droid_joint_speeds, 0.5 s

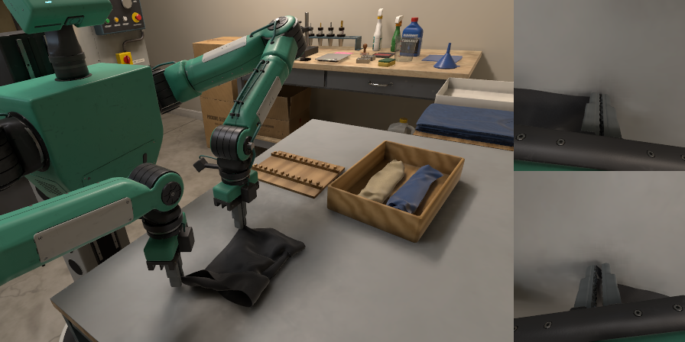R joints 96 45 -101 128 -91 83 -124, 435 -161 26, 0 -1 -100, -45 90 -1, 8. L joints 112 21 -118 118 100 -64 83, 457 45 25, 0 0 -100, 10 99 0, 2. Torso joints 500. Base. Camera 830 -489 514, -45 76 -48, 87 48 -6

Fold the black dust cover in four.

[0.03, 0.03, 0.03, -0.01, 0.05, 0.03, -0.24, 0.95, 0.00, 0.00, 0.00, 0.00, 0.00, 0.00, 0.00, 0.99, 0.000, 0.000, 0.000, 0.000]
